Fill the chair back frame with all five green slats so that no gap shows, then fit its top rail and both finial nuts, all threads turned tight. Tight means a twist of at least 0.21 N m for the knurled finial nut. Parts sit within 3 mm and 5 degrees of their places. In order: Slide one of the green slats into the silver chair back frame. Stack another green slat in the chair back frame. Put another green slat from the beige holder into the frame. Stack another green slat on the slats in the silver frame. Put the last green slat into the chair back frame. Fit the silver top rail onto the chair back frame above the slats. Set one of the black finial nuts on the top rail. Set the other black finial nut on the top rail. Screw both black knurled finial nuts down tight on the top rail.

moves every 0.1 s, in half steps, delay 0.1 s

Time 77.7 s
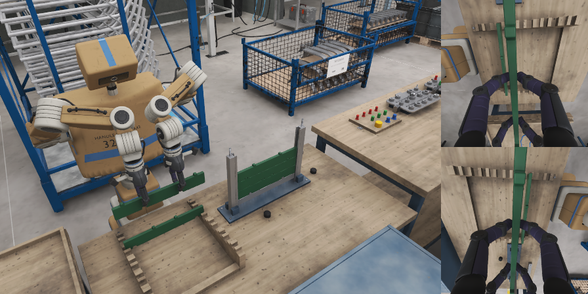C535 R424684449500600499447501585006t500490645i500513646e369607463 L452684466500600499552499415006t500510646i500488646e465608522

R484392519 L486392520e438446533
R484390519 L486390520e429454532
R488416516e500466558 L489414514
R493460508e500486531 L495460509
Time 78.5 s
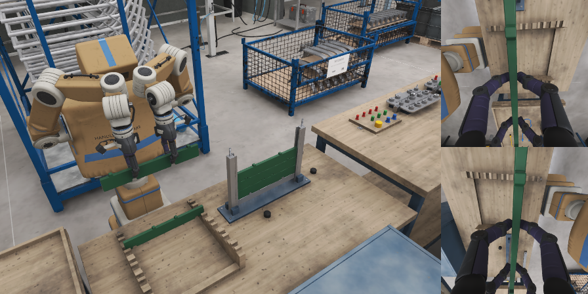C535 R422662452500600500448500585006t500490645i500513646e368596477 L450662469500600500552500415006t500510646i500488646e451598529

hold
R498498503
hold
R499502502 L501500503
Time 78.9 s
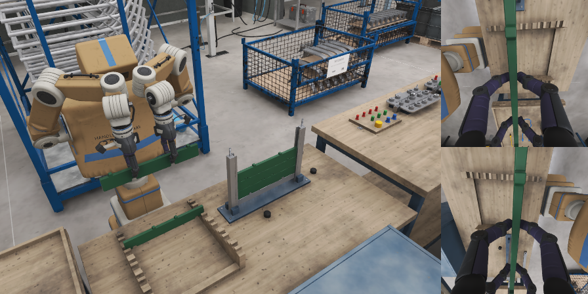C535 R422662453500600500447500585006t500490645i500513646e368596477 L450662470500600500552500415006t500510646i500488647e451597529

hold
L500500504
hold
hold
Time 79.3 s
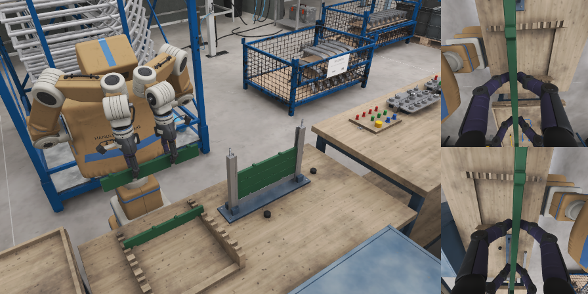C535 R422662453500600500447500585006t500490645i500513646e368596477 L450662470500600500552500415006t500510646i500488646e452598529

hold
B500504500
B500512500
B500521500
B500530500
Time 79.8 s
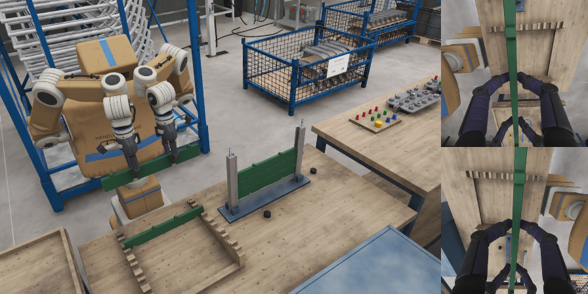C535 R424662454500600500447500585006t500490645i500513646e372596480 L452662471500600500552500415006t500510646i500488647e456597532

B500538500
B500545501
B500552501
B500558501
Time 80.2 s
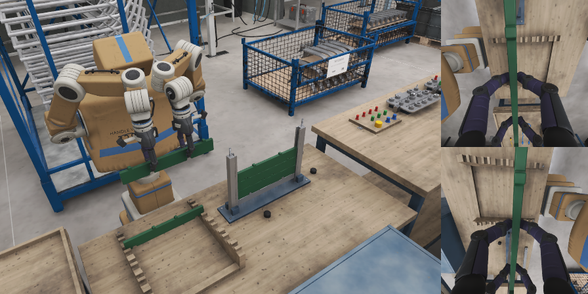C535 R439662463500600500447500585006t500490645i500513646e388596490 L467662481500600500553500415006t500510646i500488647e472597542

B500563500
B500566500
B500568501
B500571501
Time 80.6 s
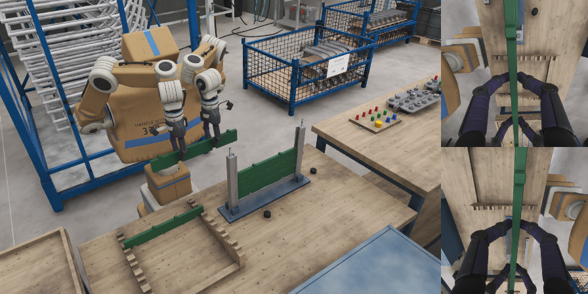C535 R463662478500600500447500585006t500490645i500513646e412596504 L491662495500600500553500415006t500510646i500488647e496598557

B500571501
B500569501
B500568501
B500566501
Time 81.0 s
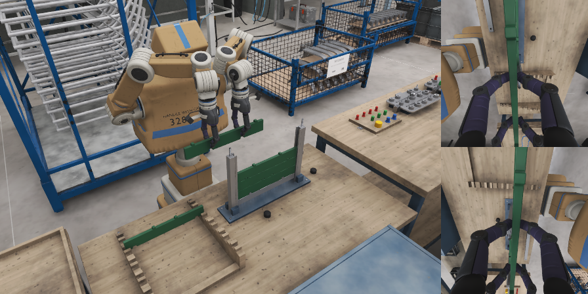C535 R489662494500600500447500585006t500490645i500513646e438596520 L517662511500600500553500415006t500510646i500488646e522598573

B500560500
B500555500
B500548501
B500542501
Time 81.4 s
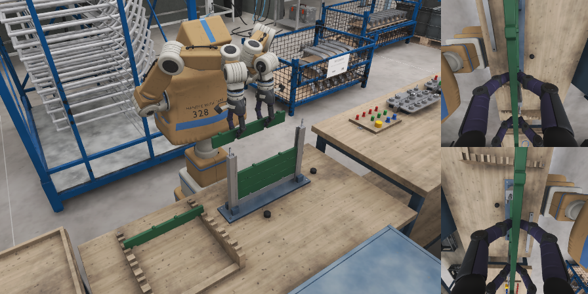C535 R511662508500600500447500585006t500490645i500513646e458596533 L539662525500600500553500415006t500510646i500488646e542598585

B500533500
B500526500
B500517500
B500508500
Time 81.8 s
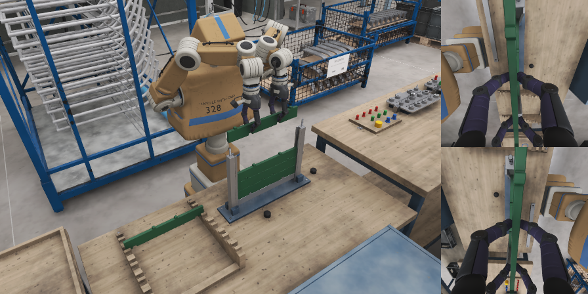C535 R522662515500600500447500585006t500490645i500513646e468596539 L550662532500600500553500415006t500510646i500488646e552598592

hold
hold
hold
hold
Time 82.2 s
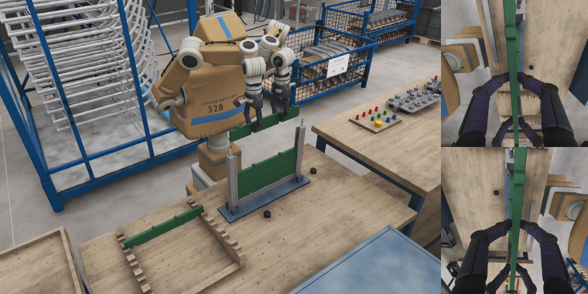C535 R523662515500600500447500585006t500490645i500513646e469596539 L550662533500600500553500415006t500510646i500488647e552598592

hold
hold
hold
R503512490499500502500 L503516490499500502500
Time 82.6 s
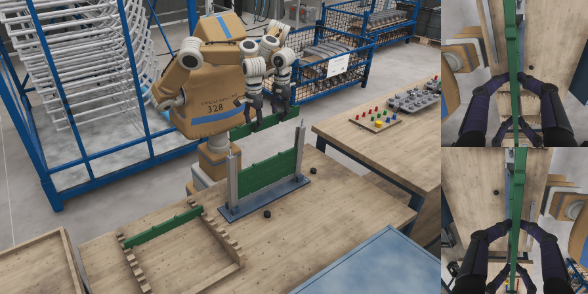C535 R523662515500600500447500585006t500490645i500513646e468596539 L551662533500600500553500415006t500510646i500488647e552598592

R509530482498500503500 L509534482498500503500
R508542486498500503500 L508548486498500503500
R502546497496500502500 L502550497498500503500
R498538503 L498540503496500502500
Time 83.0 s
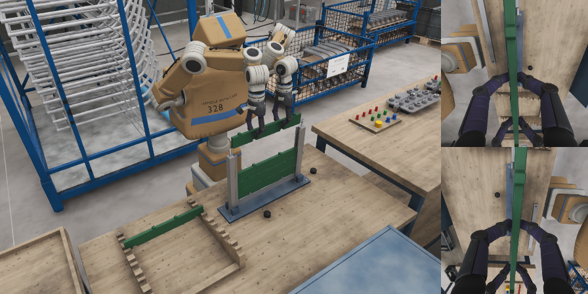C535 R524671512497600498447500585006t500490645i500513646e471600536 L552672529498600499553500415006t500510646i500488647e559602589

R497526505 L499528506
R500514507500500500500 L502514508
R505506508 L506506509
R504510505502500497500 L506506506502500497500
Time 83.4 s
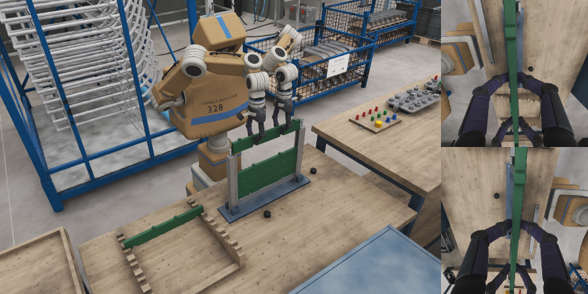C535 R525675513497600498447500585006t500490645i500513646e472602534 L553677530497600497553499415006t500510646i500488646e565603589

R499518502503500495500 L501510503503500495500
R496520500503500495500 L497516501503500495500
R496518502 L497516501
R496510502 L496508502
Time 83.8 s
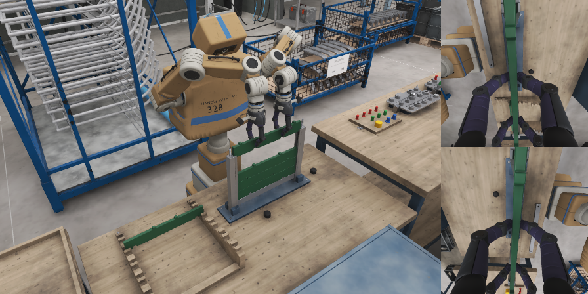C535 R525680513500600500447500585006t500490645i500513646e470604529 L553680530500600500553500415006t500510646i500488647e563605587

L498500503
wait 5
Lt500483492i500525486
hold
hold
R499516502502500501500 L498514503502500501500
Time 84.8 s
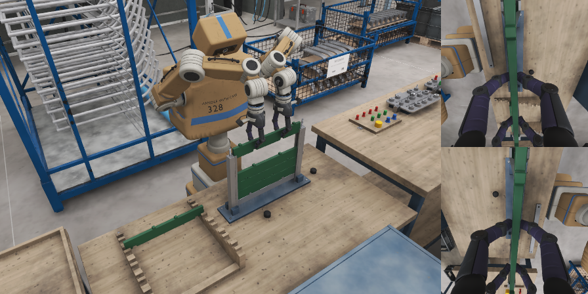C535 R525681513500600500447500585006t500490645i500513646e469604528 L553680530500600499553499415006t500510646i500488646e563605587

R499536502 L499534502
R497558501t500515493i500475487 L499558502502500501500
R497568501 L498570503
R498558503 L498556503
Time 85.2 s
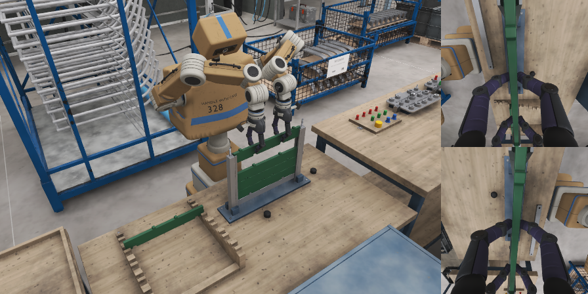C535 R525690513499600501447499585006t500490645i500513646e470610523 L553690530499600501553501415006t500510646i500488646e568611583

R498538503 L498534503
R496526502 L498524503
R496520502 L498520503
R499512502 L498512503
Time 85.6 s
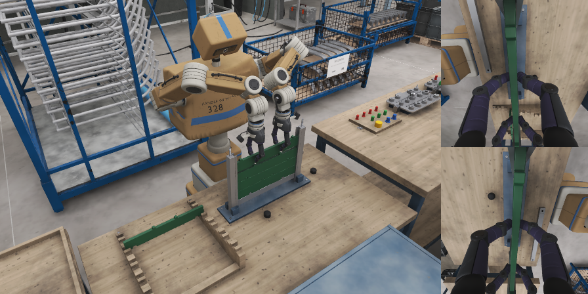C535 R525699513499600501447499585006t500490645i500512646e471613520 L553699530499600501553501415006t500510646i500488646e570614582

hold
hold
R497500501500498500500t500512495i500481491 Lt500487495i500519491
Rt500504499i500493498 Lt500496498i500507497
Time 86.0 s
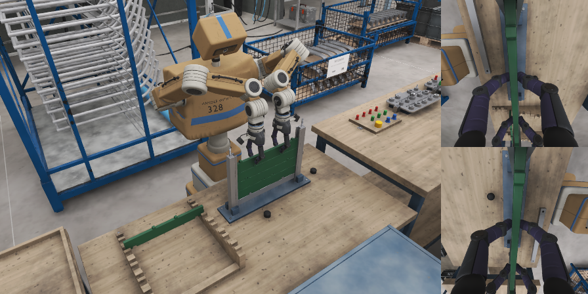C535 R525700513499600501447499585006t500490645i500513646e471614520 L553700530499600501553501415006t500511646i500488646e570615581

Rt500499500i500501500 L499498502t500501500i500499500
R499494502t500497500i500503500 L499492502t500503500i500497500
R499462502t500495500i500504500 L499460502t500504500i500495500
R498426503t500487500i500510500 L499426502t500512500i500489500
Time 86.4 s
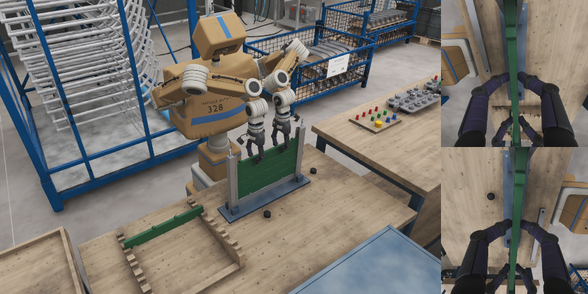C535 R525699513499600501446499584011t500487646i500515646e471612521 L553699530499600501553501415012t500513646i500485647e569613582

R497410505t500490500i500510500 L498410503t500510500i500491500
R497408505i500505500 L497410505t500506500i500495500
R497410505 L499412506i500499500
R498410508i500499500 L499412509
